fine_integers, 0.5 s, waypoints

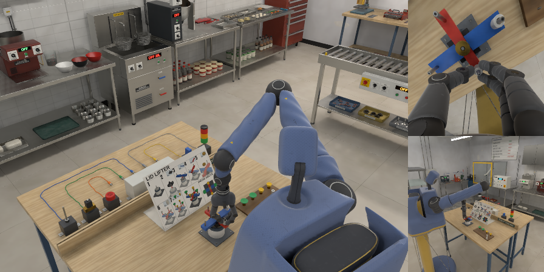R 477 -41 136, -1 -5 -100, -42 -91 5, 5, tips 0 -13 176, 15 14 178, -15 15 178. Base. Camera -509 672 1372, 72 -44 -53, -53 -85 -1
47733,-4097,13623,30159,-6660,15,496,0,-1303,17624,1517,1427,17760,-1517,1460,17753,0,0,0

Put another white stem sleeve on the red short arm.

47753,-4136,14431,30160,-6662,26,1197,0,-1746,17653,1517,1830,17788,-1517,1882,17789,0,0,3
